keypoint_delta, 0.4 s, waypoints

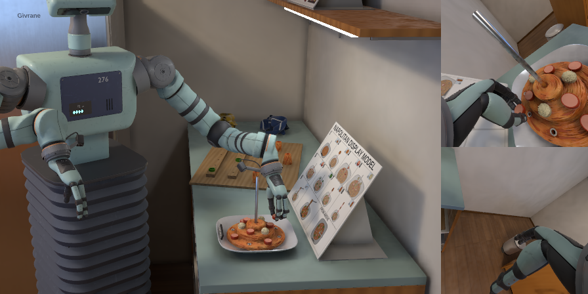R -337 536 1161, 0 100 0, 59 0 -81, 81, tips 13 -10 103, 18 89 104, 3 90 105. L 163 683 1428, 0 100 0, -45 0 89, 17, tips 13 -23 105, 18 -53 106, 3 -53 105. Base. Camera 752, 0 32 95, 100 0 0

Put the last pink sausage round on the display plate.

R500500500t500500500i500500500 L500505499508499487495499514t501494499i499504499m500501499 B500500500
